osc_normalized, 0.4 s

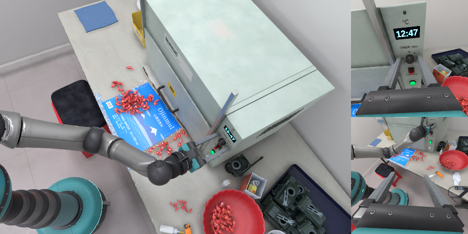R 402 -86 1162, -1 80 -60, 93 -21 -29, 80. L 626 379 1036, 68 69 -25, 71 -70 0, 45. Camera 507 121 1699, -6 41 -91, 96 28 6

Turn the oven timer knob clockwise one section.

[0.000, 0.000, 0.000, 0.000, 0.000, 0.000, -1.00, 0.000, 0.000, 0.000, 0.000, 0.000, 0.000, 1.00]
